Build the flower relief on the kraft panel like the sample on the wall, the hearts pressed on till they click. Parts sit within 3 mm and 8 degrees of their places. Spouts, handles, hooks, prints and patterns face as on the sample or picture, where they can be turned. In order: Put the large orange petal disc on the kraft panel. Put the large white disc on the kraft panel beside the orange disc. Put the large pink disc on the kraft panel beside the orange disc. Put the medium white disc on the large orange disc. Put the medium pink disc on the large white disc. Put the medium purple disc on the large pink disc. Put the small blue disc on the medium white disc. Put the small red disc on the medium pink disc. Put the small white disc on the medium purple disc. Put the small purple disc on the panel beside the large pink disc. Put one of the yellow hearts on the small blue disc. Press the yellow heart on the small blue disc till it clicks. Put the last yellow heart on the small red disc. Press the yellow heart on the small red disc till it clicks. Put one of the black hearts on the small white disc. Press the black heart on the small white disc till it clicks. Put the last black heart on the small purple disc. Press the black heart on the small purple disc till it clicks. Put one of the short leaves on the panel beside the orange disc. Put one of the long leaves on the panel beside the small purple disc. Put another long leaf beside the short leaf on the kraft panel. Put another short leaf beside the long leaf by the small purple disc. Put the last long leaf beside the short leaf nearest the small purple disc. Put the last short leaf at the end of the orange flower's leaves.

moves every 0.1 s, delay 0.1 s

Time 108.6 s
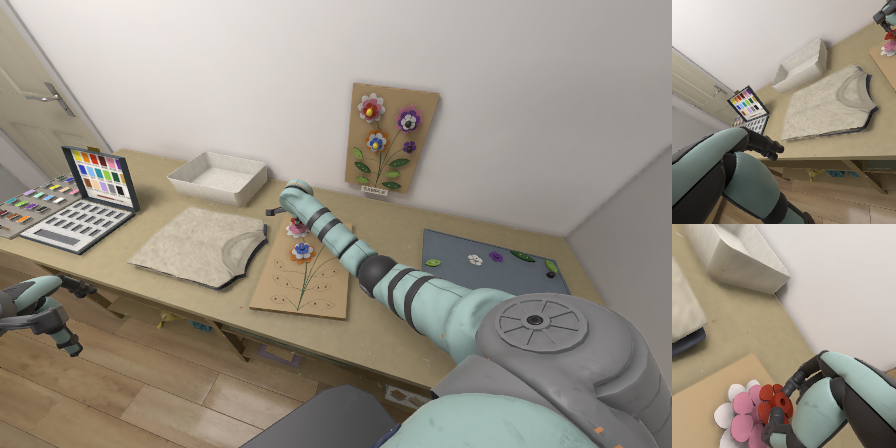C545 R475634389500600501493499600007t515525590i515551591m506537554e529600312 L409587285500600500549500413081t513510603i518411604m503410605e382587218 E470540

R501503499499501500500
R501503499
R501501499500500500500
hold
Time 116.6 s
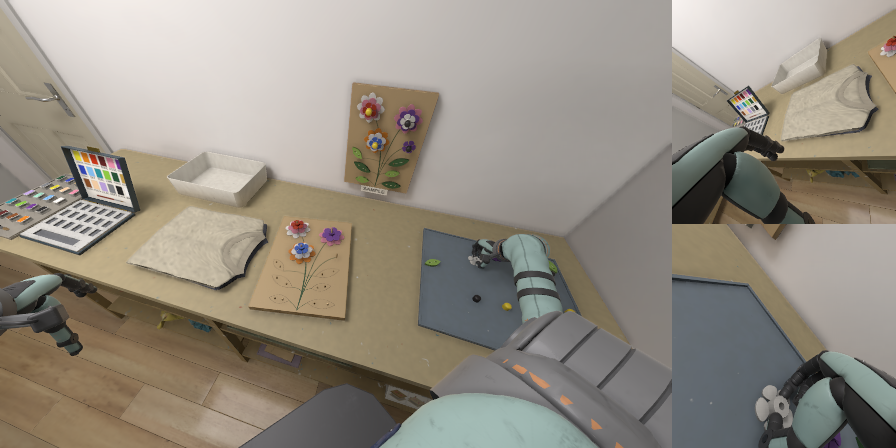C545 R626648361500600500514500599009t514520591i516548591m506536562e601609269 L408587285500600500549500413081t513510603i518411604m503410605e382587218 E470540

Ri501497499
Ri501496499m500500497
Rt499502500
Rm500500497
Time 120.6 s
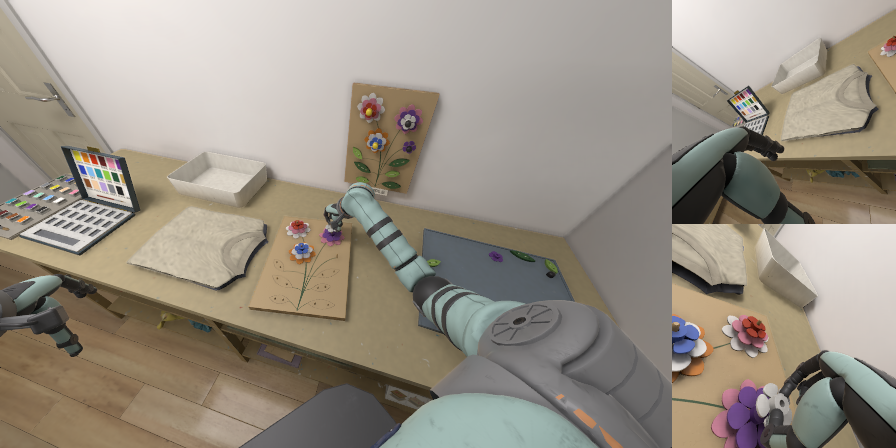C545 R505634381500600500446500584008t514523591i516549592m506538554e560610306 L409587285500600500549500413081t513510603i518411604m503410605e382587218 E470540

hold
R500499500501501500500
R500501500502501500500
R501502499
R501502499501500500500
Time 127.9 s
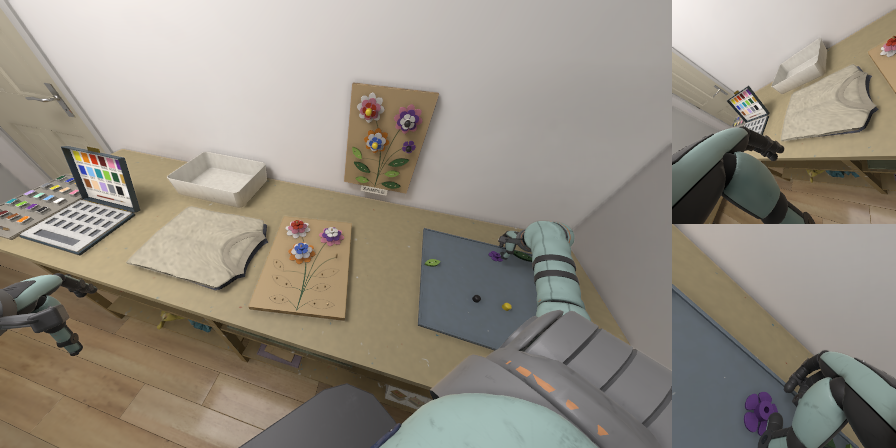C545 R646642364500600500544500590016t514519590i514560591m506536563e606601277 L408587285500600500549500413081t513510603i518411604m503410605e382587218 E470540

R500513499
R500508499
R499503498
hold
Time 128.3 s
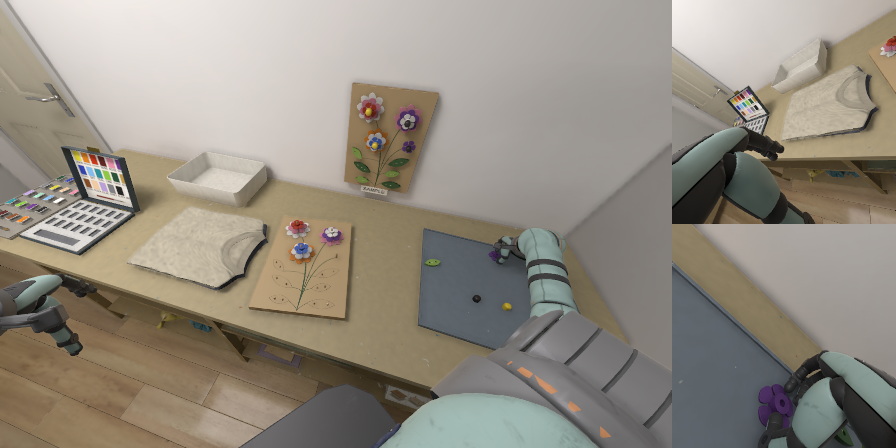C545 R646648364500600500544500590016t514519590i514560591m506536563e604603278 L408587285500600500549500413081t513510603i518411604m503410605e382587218 E470540

hold
Rt500502500i500497500
Rt501504500i501495500
R500498499
Rt500503500i500495500
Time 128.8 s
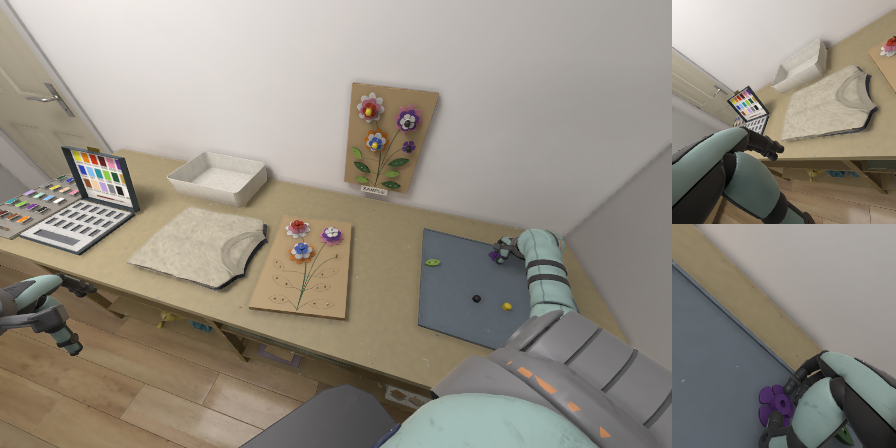C545 R646648364500600500544500590012t514522590i515556591m506536563e604603278 L408587285500600500549500413081t513510603i518411604m503410605e382587218 E470540

R500498499t500502500i500495500
Rt500502500
Rt500499500i500499500
Rt500501499i500498499m500500498
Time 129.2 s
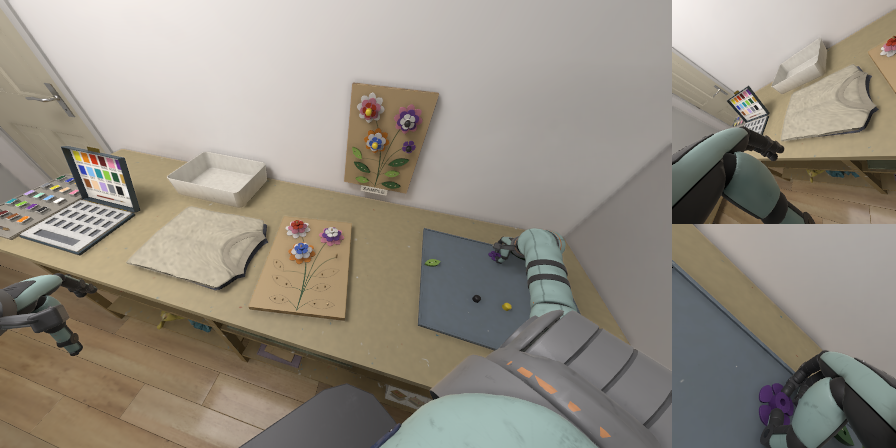C545 R646648364500600500544500590008t514523590i515552592m506536563e604603278 L408587285500600500549500413081t513510603i518411604m503410605e382587218 E470540

Rt500502499m500500497
Rt501504499i501496499
Rm500500497
Rt500504499m500500497
hold
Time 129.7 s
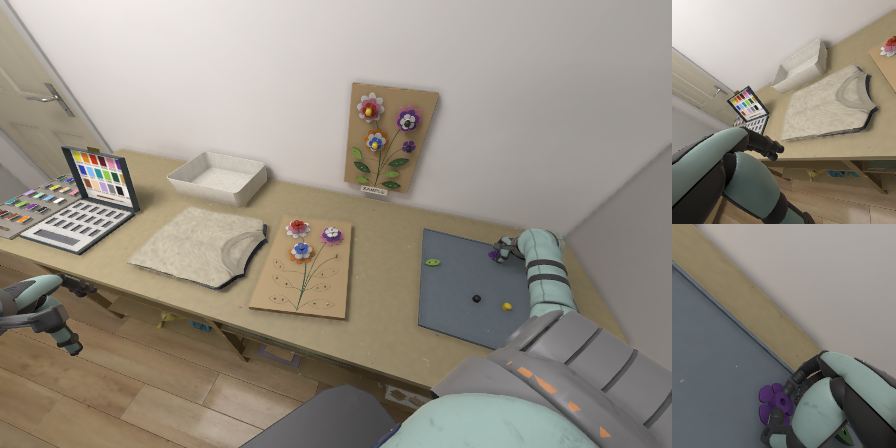C545 R646648364500600500544500590008t515524590i515552592m506537559e604603278 L408587285500600500549500413081t513510603i518411604m503410605e382587218 E470540

Ri500496498m500500497
R500497499
R500496499
R500490499t500502499i500497499m500501499
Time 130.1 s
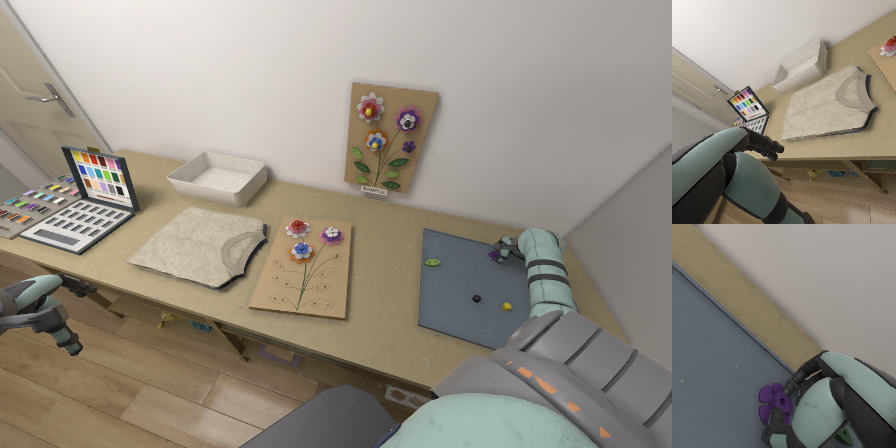C545 R646648364500600500544500590007t514524590i515552592m506537556e604603278 L408587285500600500549500413081t513510603i518411604m503410605e382587218 E470540

R499483499
R495472498m500500501
R489463498500498500500
R474468497500495500500
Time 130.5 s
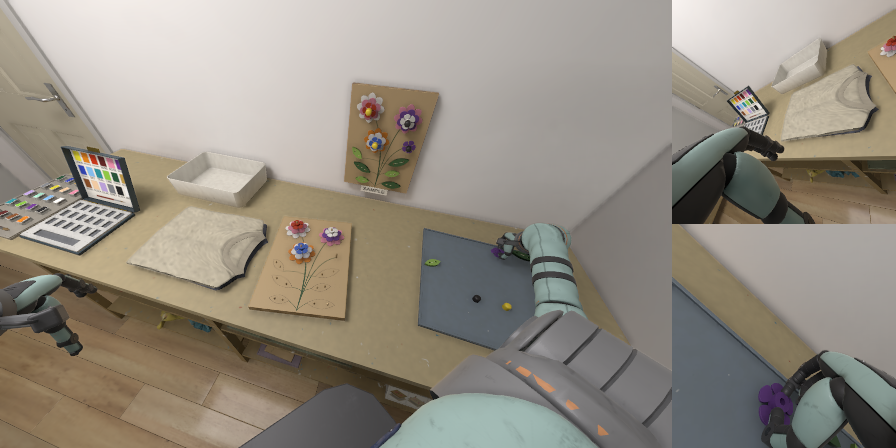C545 R645641364500600500544500590008t514524590i515552592m506537555e605602276 L408587285500600500549500413081t513510603i518411604m503410605e382587218 E470540

R458477497500492500500e495509491
R451483497500490500500m500500501e492511492
R448488496500489501500i501496498e492510493
R448491496500489501500t501503499m500500499
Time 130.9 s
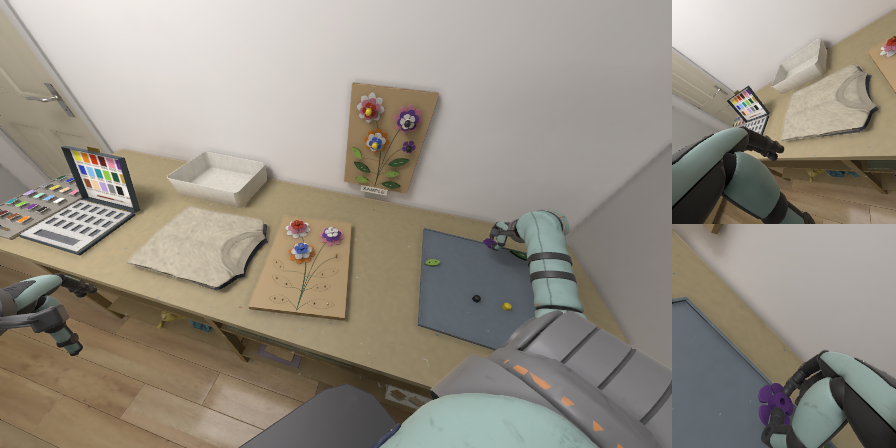C545 R630630364501600500534499594007t514524590i515552592m506537556e604604273 L408587285500600500549500413081t513510603i518411604m503410605e382587218 E470540

R448492496500489501500
R447494496499489501500
R446495496499489501500m500500499
R446497496500490501500
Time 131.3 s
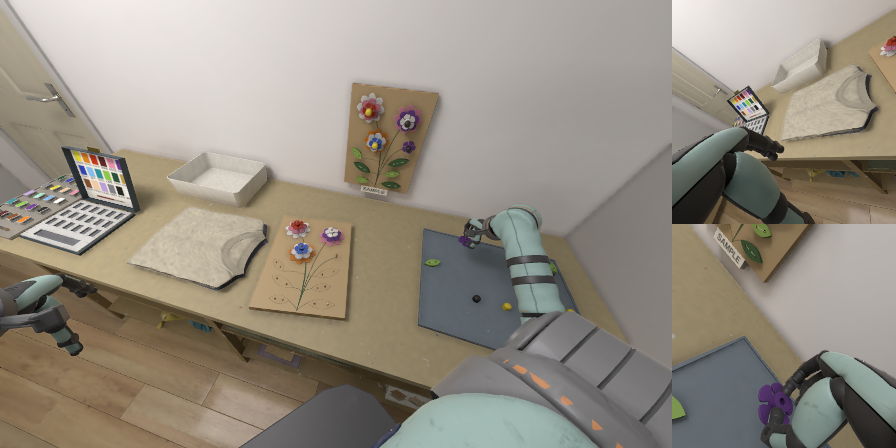C545 R607627363501600500518500598007t515524591i515552592m506537556e601608271 L408587285500600500549500413081t513510603i518411604m503410605e382587218 E470540

R447499497500490501500e487510504
R447499497500489501500e486509507
R447499496500489501500e486508508
R447498496500489501500e486507510
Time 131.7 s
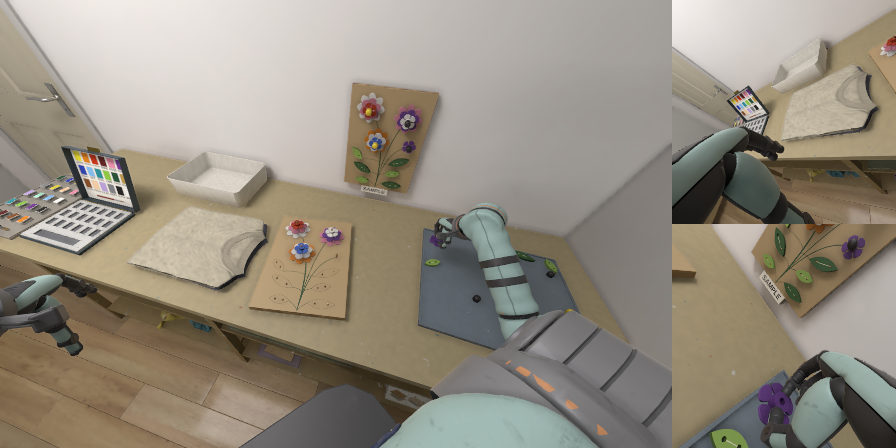C545 R583627362501600500502500600007t515524591i515552592m506537555e597612272 L408587285500600500549500413081t513510603i518411604m503410605e382587218 E470540

R448498496500489501500e485506512
R448498497500489501500e483506513
R448499497500490501500
R448499496500490501500
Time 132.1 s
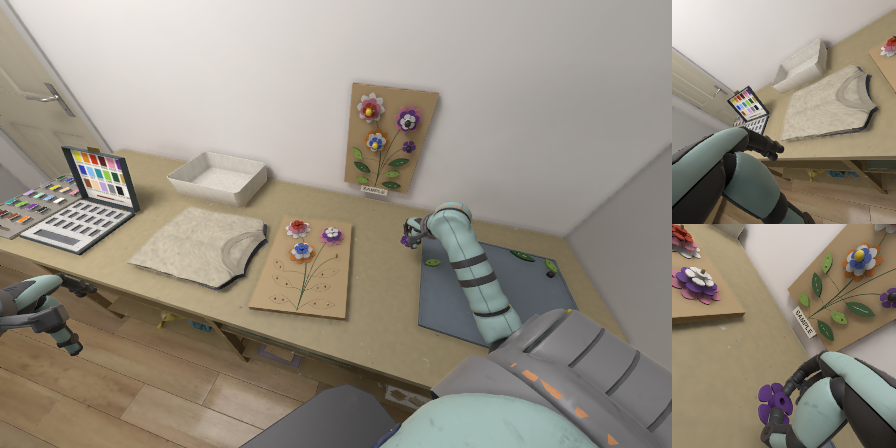C545 R560627361500600501486500599007t515524591i515552592m506537555e590615277 L408587285500600500549500413081t513510603i518411604m503410605e382587218 E470540

R448498496500489500500
R449498496500489500500
R448498496500490501500
R448498497500490501500
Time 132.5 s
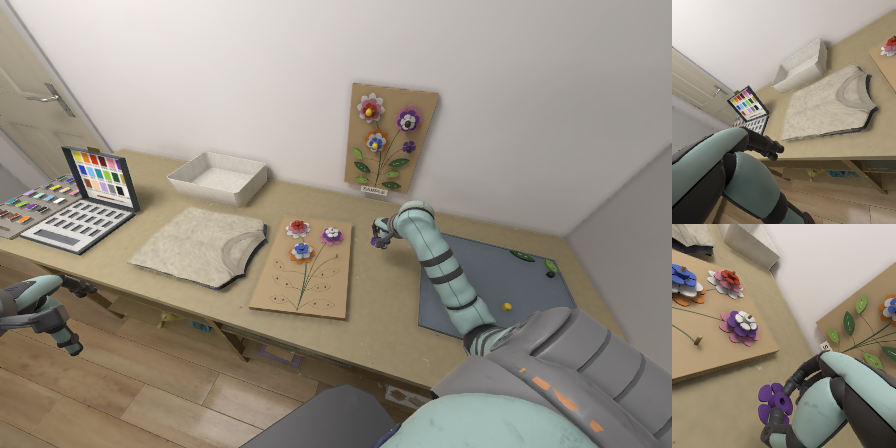C545 R537627360501600501470500595007t515524591i515552592m506537555e581617284 L408587285500600500549500413081t513510603i518411604m503410605e382587218 E470540

R450499497500489501500
R456503496500491501500
R465507497500493500500
R479515498500495500500t500503499
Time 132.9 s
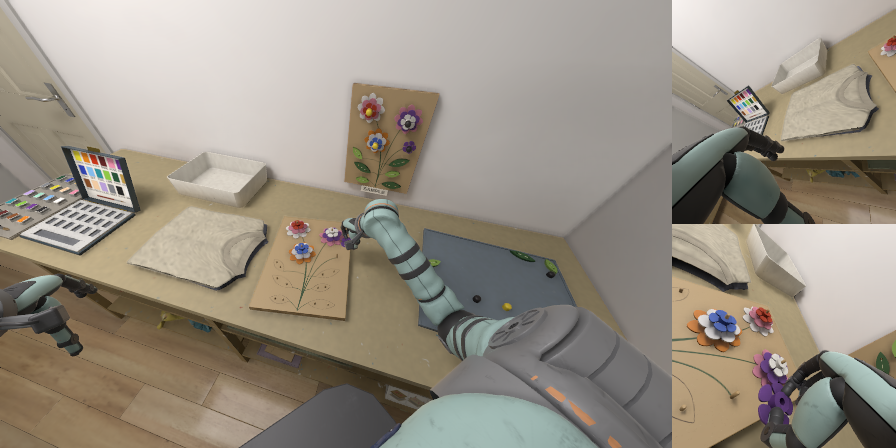C545 R515628359500600500456500590007t515524591i515552592m506537555e570618291 L409587285500600500549500413081t513510603i518411604m503410605e382587218 E470540

R492521498500498501500
R499522498
R501517499t499502499i500497499
R501509500t500502499m500500501
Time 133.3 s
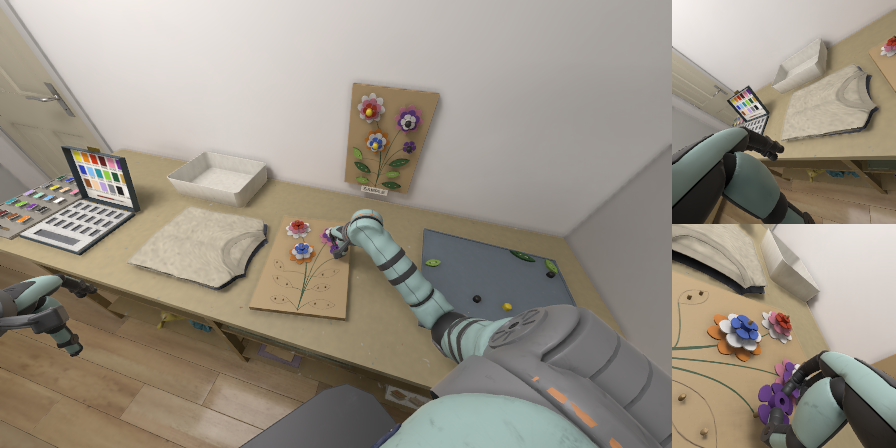C545 R509636358500600500452500588007t515524591i515552592m506537555e568619289 L409587285500600500549500413081t513510603i518411604m503410605e382587218 E470540

R501502500m500500502
hold
hold
hold
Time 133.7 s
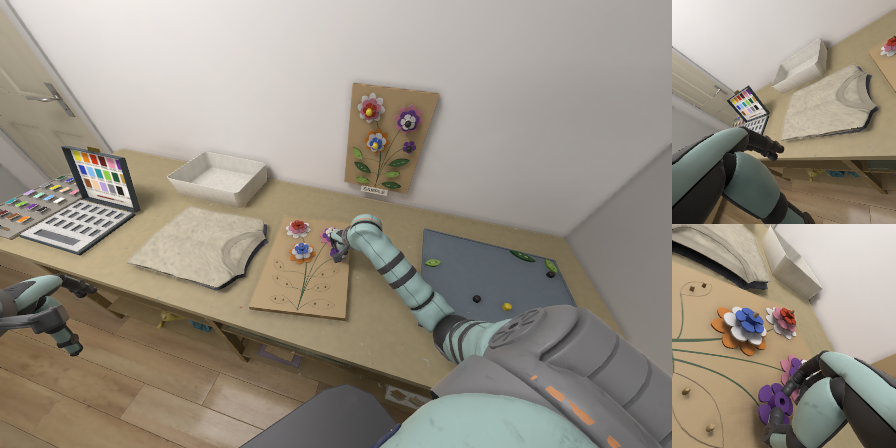C545 R509639359500600500452500588008t515524591i515552592m506537556e569619288 L409587285500600500549500413081t513510603i518411604m503410605e382587218 E470540

hold
R501499499
hold
hold
R501498499
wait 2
R500500500500499500500
R500501500500498500500
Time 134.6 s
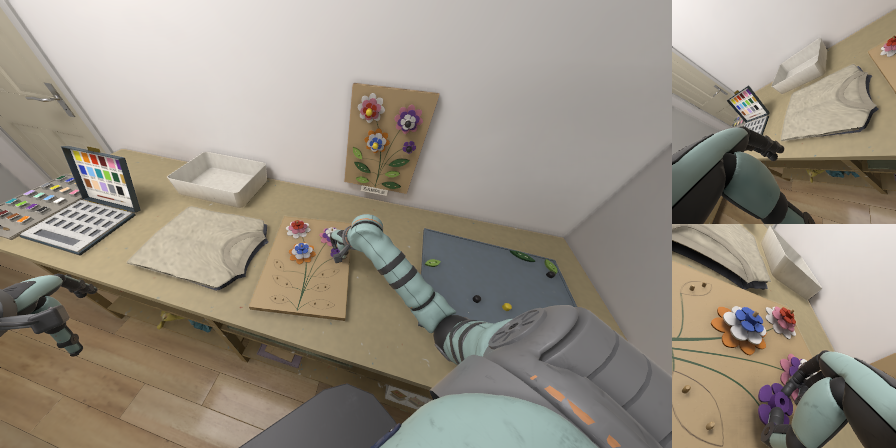C545 R509639359500600500452500588008t515524591i515552592m506537557e569619288 L409587285500600500549500413081t513510603i518411604m503410605e382587218 E470540

R500501499
R501502499
R501502499
R500502499
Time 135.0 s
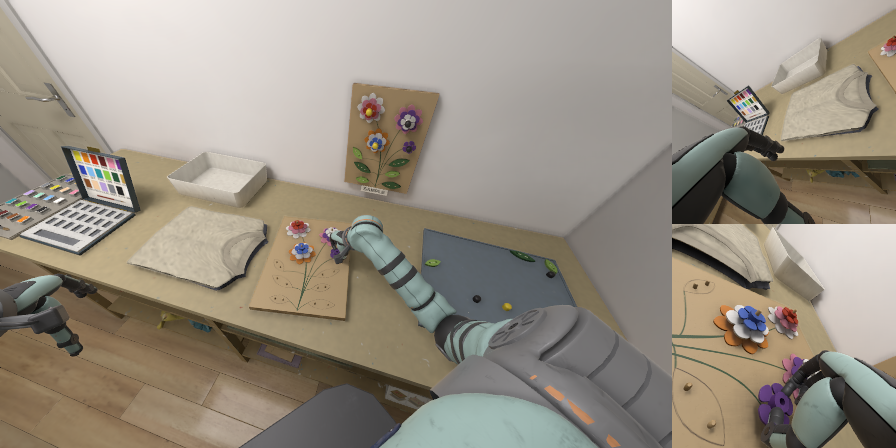C545 R509640359500600500451500587008t515524591i515552592m506537557e570619288 L409587285500600500549500413081t513510603i518411604m503410605e382587218 E470540

R500501499
hold
hold
R501503499
